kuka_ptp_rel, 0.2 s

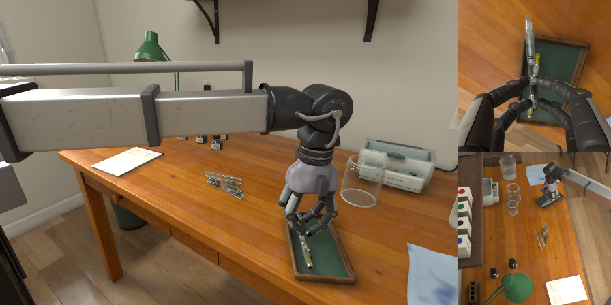R joints -44 166 146 0 -90 4, 621 548 51, 0 0 -100, 76 64 0, 9, tips 18 -14 146, 18 11 145, -18 11 145, -18 -12 145. Torso joints 717. Camera 727 137 392, -54 74 -41, 81 59 -1

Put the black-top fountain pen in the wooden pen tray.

PTP_REL {A1 2.06, A2 5.2, A3 5.3, A4 -0.12, A5 -0.26, A6 4.02}
GRIP(0.0)
